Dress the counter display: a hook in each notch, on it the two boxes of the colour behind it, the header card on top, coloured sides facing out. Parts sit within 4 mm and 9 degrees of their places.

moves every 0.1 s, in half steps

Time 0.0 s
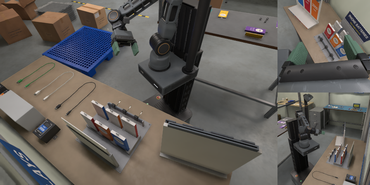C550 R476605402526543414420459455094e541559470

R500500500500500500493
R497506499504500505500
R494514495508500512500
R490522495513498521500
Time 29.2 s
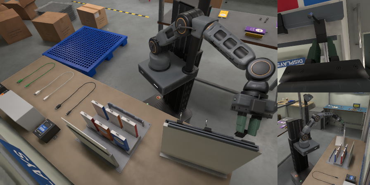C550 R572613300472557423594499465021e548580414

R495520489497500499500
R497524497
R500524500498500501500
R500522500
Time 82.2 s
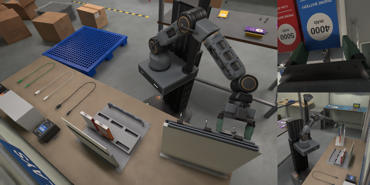C550 R576639310472557423594499465087e551579417

hold
R502500508
R507498521
R514494538
R519490553
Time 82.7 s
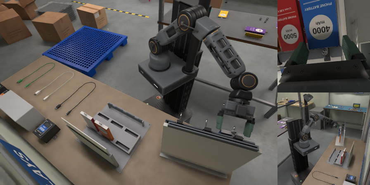C550 R577639313472557423594499465087e551577419

R512488559498500501500
R497488558497500503500
R468494552496498508500
R437500547495496510500
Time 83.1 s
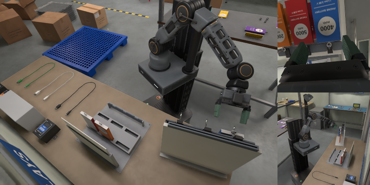C550 R578637325471555422594500465087e548571428

R412506542493496511500
R399508540491496511500
R394510535492496509500
R394510531494496506500
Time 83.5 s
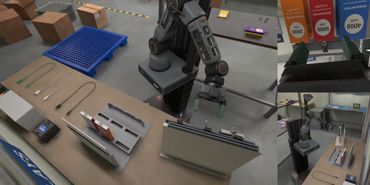C550 R559638334470548418595506469087e539564436

R394512529495500506500
R393514527497502503500
R392514523496502501500
R391514521497504499500
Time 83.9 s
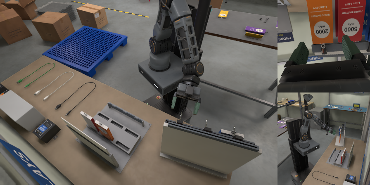C550 R533641341469544416595507469087e530561441

R391512521499506498500
R389512522499508496500
R389512520499510496500
R391512519499510496500
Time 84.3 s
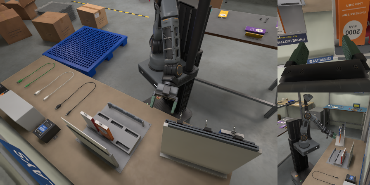C550 R510644346465544417593505464087e524560444

R392510517498510494500
R390510517500512494500
R390510515500512494500
R391508513501512496500
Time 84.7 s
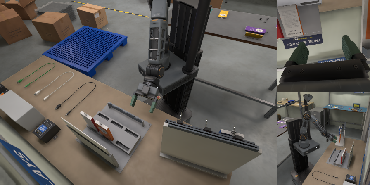C550 R486646349461545420590501457087e518560443

R389506513501512496500
R389506513501510496500
R389506513501510496500
R388506512501510497500
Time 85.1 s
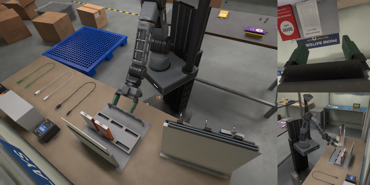C550 R463648353457547423586498450087e511561441

R388506512503510497500
R391506513503508497500
R393506512504508499500
R397506511504506501500
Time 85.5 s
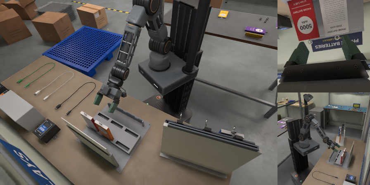C550 R442649355453550427583497445087e501565438

R415504510504504501500
R439502506503504501500
R468500504
R488500502
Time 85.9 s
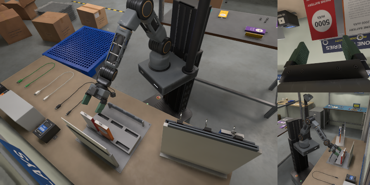C550 R425650357451551430582499442087e494568436

hold
hold
hold
hold
R498504492
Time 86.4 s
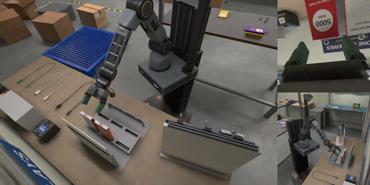C550 R425650357450551430581499442087e494568436

R493510485501498502500
R489518478
R488520474503498501500
R485516473502498499500
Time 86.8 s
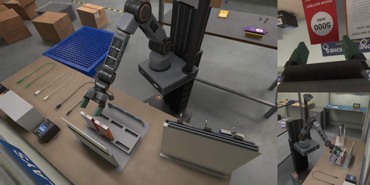C550 R423653353451551430582501443087e491570432

R484510476
R485508479
R489506485
R493504492
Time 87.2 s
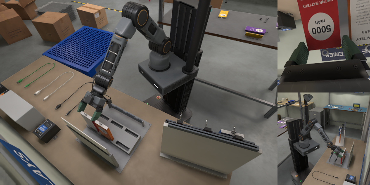C550 R420655349451552430583501443087e489574429

hold
R500500500
R500498500500500500497
hold
R500500500
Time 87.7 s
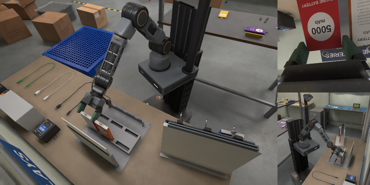C550 R419655348451552430583501444085e489574429

hold
R500500500500500500497
hold
R500500500500500500497
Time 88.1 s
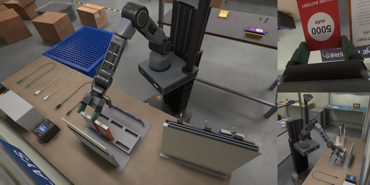C550 R419655348451552430583501444081e489574429

hold
R500500500500500500497
hold
R500498500
R500486500500500500496
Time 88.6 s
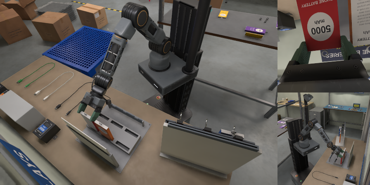C550 R419655348451552430582501443077e489574429

R500472500500500500509
R500456500
R503446501
R511442509498498501500
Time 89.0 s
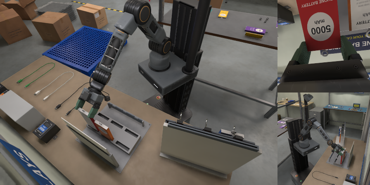C550 R420646348451552430582501443077e492571432

R525444519
R549454537500498500500
R573468546500496500500
R590476547500494500500
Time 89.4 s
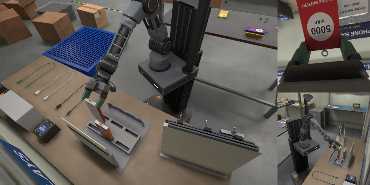C550 R432637356453551428584500445078e501563441

R597482537500494500500
R604486526500494500500
R607488515500494500500
R598492505
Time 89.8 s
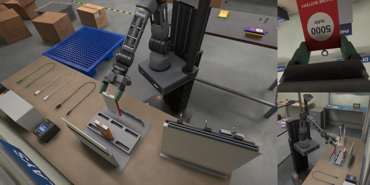C550 R454634361456551426586500449078e514558452

R590496499500496500500
R584500493501494502500
R578500488
R577500485500496500500
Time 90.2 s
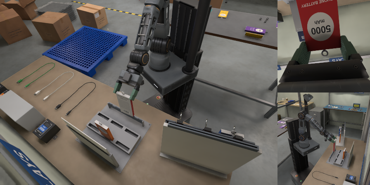C550 R471634359458551425587501451078e520557458

R579500484500496500500
R587498483500496500500
R597500481500494500500
R602500479500494500500
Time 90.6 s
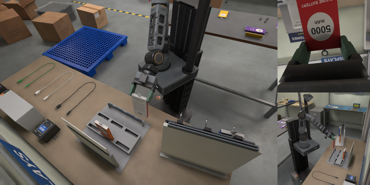C550 R488634356460551424589501454078e522557460

R606500478500494500500
R606500478
R608502477502494499500
R605504474502494499500
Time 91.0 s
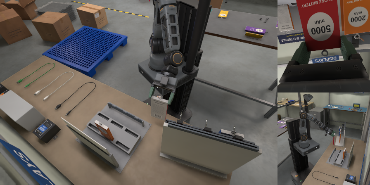C550 R514634350464552423591501458078e523557457

R604504472499494498500
R604504464497494499500
R600506457500494500500
R597508449500494500500
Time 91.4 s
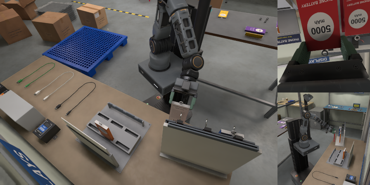C550 R535636342467552421592501461078e528559447

R592510446500494500500
R587510444500494500500
R578508447
R557506459497496499500
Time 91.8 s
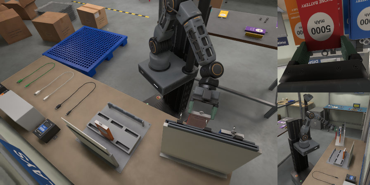C550 R553638330469552420593501464078e537564434

R535502477
R515498489
hold
hold
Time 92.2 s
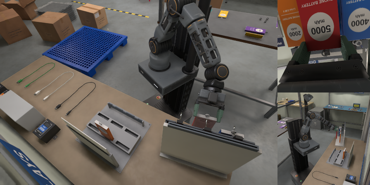C550 R556638328470551420594500465078e539566431

hold
hold
hold
R496494493
R493490485
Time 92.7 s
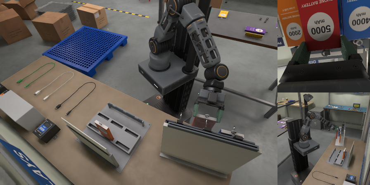C550 R556637327470551420594500465078e539566431

R492494481
R495500483
R495504485
R494506487
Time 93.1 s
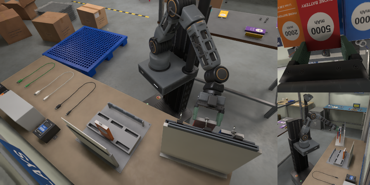C550 R554638323470551420594500465078e539567429

R493506483
R493504479
R494506481500498500500
R494506487
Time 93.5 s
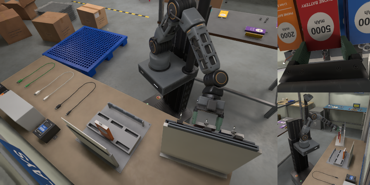C550 R553639319471551419594500466078e539569426

R496502493
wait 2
R501500502
R501500502500500500510
R500500500500500500509
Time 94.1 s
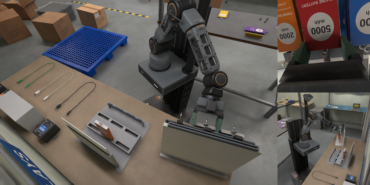C550 R553639319471551419594500466078e539569425

hold
hold
hold
hold
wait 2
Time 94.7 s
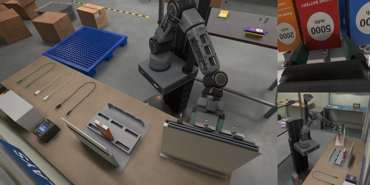C550 R553639319471551419594500466087e539569425

R505498515
R509496531
R515490548
R516486558498500501500
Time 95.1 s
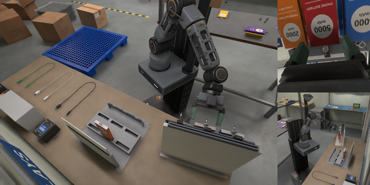C550 R555638326471551419594500466087e539567429

R498476555495500504500
R473464548491500511500
R440450537484500517500
R417442528481500520500
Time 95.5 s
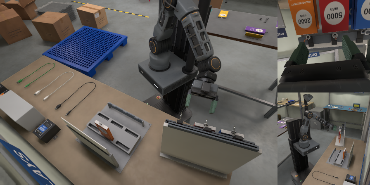C550 R547630336467541415594506466087e535562440

R405440523478500524500
R403438524476502524500
R403438526475502522500
R404438528475504522500
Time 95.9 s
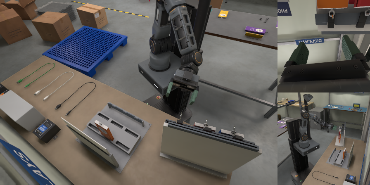C550 R526616341461520410592516463087e527558451

R404438528475504522500
R406438527475506522500
R404440530478506524500
R406444533478506524500
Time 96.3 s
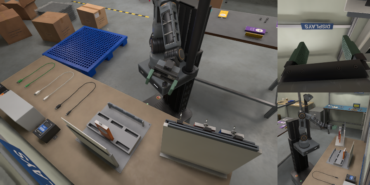C550 R506604348456497410587524457087e523557461

R404448540481508525500
R405452544482508524500
R407456550485508526500
R408460556487510525500
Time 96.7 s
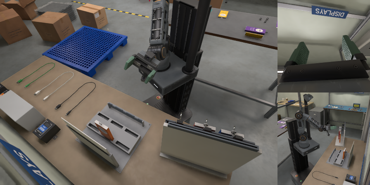C550 R486594358453478414579534449087e523557469

R410466561491510526500
R411472565493510525500
R413478571497512524500
R414482575501512523500
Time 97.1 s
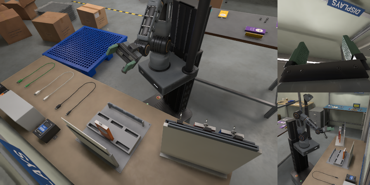C550 R467588373452467419567546442087e527558473

R417486578503514522500
R424490572503514518500
R453496544503508510500
R482498516
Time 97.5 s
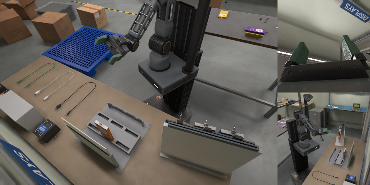C550 R454586385450463421557554439087e531558472

hold
hold
hold
R500500500
R484500517504504505500
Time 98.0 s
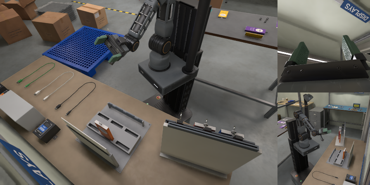C550 R454586385450463421557554439087e531558472

R455498552510508512500
R436500578515510514500
R435510589516510512500
R444520595519508507500
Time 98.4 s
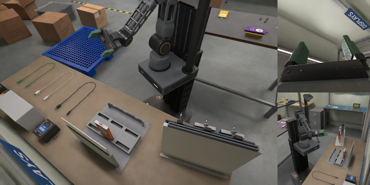C550 R443587399448467421548565441087e533558469

R451530599521508502500
R459540598522508497500
R470548597523506493500
R480554596523506487500
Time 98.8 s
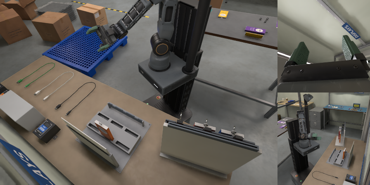C550 R435595421444481419546573450087e533558465

R490560597521506481500
R501564596518504478500
R509566596517504474500
R519566595516502470500
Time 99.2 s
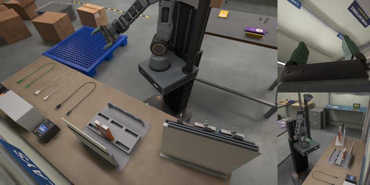C550 R434607439440499420555572458087e529557462

R528564592515502468500
R537562587513502467500
R545562584512502465500
R555560581509500462500
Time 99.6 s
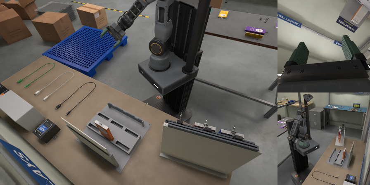C550 R442622461441523422572560464087e525557462

R560558578507502460500
R566554572503502461500
R569550567500502460500
R568548565498500461500
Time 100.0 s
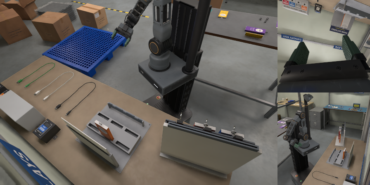C550 R456633477449541424585538464087e521557465

R568546563496498461500
R565542560494496462500
R563540556493496463500
R554534546492496469500
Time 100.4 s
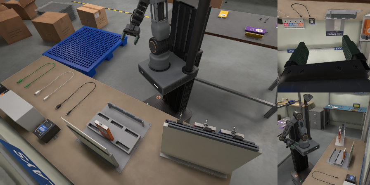C550 R469642488461549422592515463087e516558476

R537524532495494476500
R520514517498496486500
hold
hold
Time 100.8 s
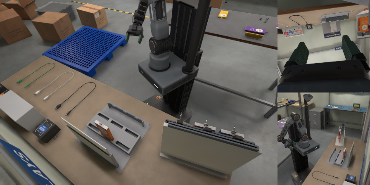C550 R476646494470551420594500465087e515559481

R500500500
hold
B500500502
B501500506
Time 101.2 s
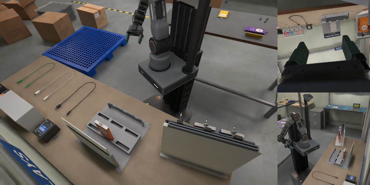C550 R476646494470551419594500465087e515559481

B502500513
B504500521
B505500528
B506500534
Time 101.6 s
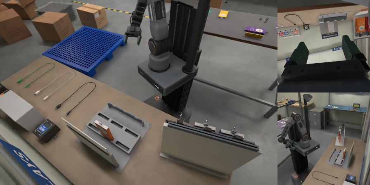C550 R473646489475551418596500472087e513559479

B507500540
B509500546
R498500498500498500500 B510500552
B511501558
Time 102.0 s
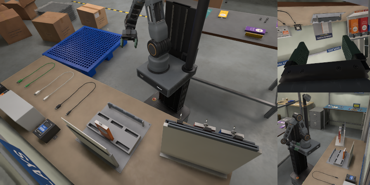C550 R468646478488551415599500486087e509559474

B511501562
B512501567
B513501571
B514501575
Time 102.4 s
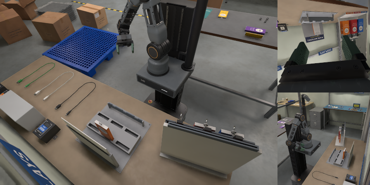C550 R464646461505551414600500507087e505559466

B515501577
B515501580
B515501583
B516501587
